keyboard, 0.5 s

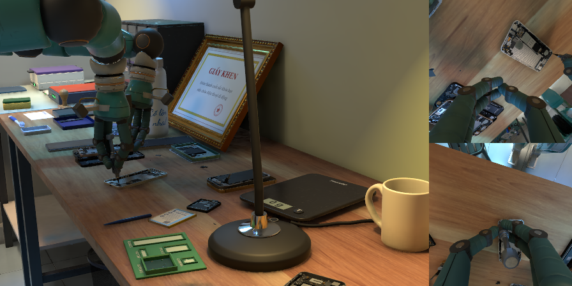R -211 329 1165, 0 100 0, -71 1 70, 3, tips 0 -10 144, 12 8 146, -12 12 145. L -202 334 1325, -20 95 -24, -33 -29 -90, 0, tips 0 4 144, 12 -4 146, -12 -5 146. Base. Camera 391, -1 25 97, 100 2 0

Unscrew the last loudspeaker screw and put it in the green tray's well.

R> d4 q58 x3
